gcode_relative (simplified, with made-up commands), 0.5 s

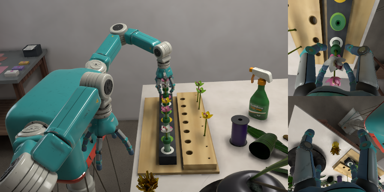R 270 -261 310, 0 0 -100, 0 100 0, 126, tips 0 -73 123, 72 0 123, 0 72 123, -72 0 123. L 337 446 152, 1 6 -100, -54 -84 -6, 63, tips 0 38 123, 38 0 123, 0 -38 123, -38 0 123. Base. Camera 562 -931 869, -21 85 -47, 98 20 -7

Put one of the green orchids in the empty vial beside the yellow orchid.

T2 G91 G1 X62.7 Y21.4 Z47.4 A-0.5 B0.9 C-1.2 S64.8
